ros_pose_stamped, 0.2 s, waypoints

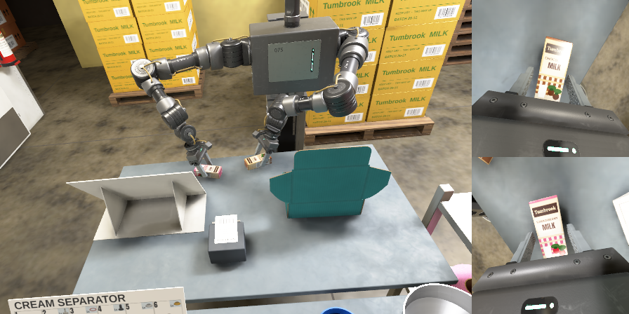R 364 -406 809, 7 30 -95, 97 -25 0, 64. L 316 -167 807, 14 -40 -91, -94 -33 0, 64. Base. Camera 1363 -186 1685, -77 -7 -63, -1 100 -9
right_pose: {position: {x: 0.3637, y: -0.4062, z: 0.8089}, orientation: {x: -0.780, y: -0.606, z: -0.121, w: 0.097}}
right_gripper: {position: 0.0639}
left_pose: {position: {x: 0.3165, y: -0.1674, z: 0.8074}, orientation: {x: 0.798, y: -0.563, z: 0.176, w: 0.124}}
left_gripper: {position: 0.0645}
base: {forward: 0.0000, left: 0.0000, turn_left: 0.000}

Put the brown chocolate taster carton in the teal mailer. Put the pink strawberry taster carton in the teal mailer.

right_pose: {position: {x: 0.3649, y: -0.4063, z: 0.8074}, orientation: {x: -0.780, y: -0.606, z: -0.123, w: 0.096}}
left_pose: {position: {x: 0.3171, y: -0.1674, z: 0.8059}, orientation: {x: 0.798, y: -0.563, z: 0.177, w: 0.123}}
